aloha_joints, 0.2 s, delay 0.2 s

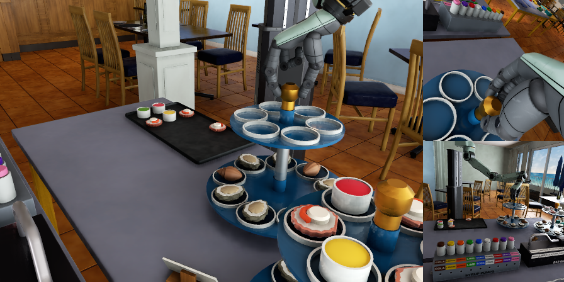R joints 11 55 50 -38 -110 94, 724 -254 296, 1 -1 -100, -45 -89 0, 30, tips 18 31 149, 31 80 150, 7 80 149, -13 52 67. Torso joints 789. Base. Camera 1436 -491 517, -90 9 -43, 10 100 1
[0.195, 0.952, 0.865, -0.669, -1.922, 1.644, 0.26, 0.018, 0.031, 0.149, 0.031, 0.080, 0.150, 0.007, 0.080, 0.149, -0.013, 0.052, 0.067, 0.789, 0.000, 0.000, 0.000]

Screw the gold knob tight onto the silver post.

[0.196, 0.927, 0.915, -0.681, -1.904, 1.558, 0.28, 0.018, 0.030, 0.149, 0.031, 0.081, 0.150, 0.008, 0.081, 0.150, -0.013, 0.052, 0.067, 0.789, 0.000, 0.000, 0.000]
